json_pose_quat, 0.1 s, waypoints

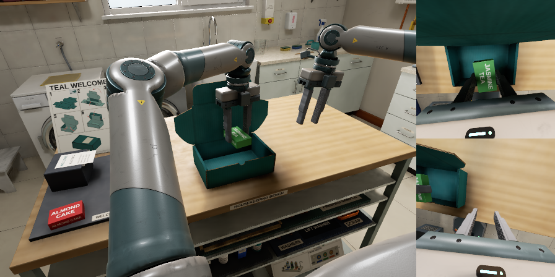R 643 -275 162, -1 15 -99, 7 -99 -15, 50. L 662 -31 136, -1 1 -100, 17 -99 -1, 54. Base. Camera 17 220 539, 84 -20 -51, -26 -97 -5
{"right": {"position": [0.643, -0.275, 0.162], "rotation": [0.076, -0.996, -0.034, 0.002], "gripper": 0.050}, "left": {"position": [0.662, -0.031, 0.136], "rotation": [0.003, -0.996, -0.084, 0.005], "gripper": 0.054}, "base": [0.000, 0.000, 0.000]}

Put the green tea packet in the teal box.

{"right": {"rotation": [0.076, -0.996, -0.036, -0.004]}, "left": {"position": [0.668, -0.082, 0.134], "rotation": [0.001, -0.999, -0.040, 0.002], "gripper": 0.052}, "base": [0.000, 0.000, -0.001]}
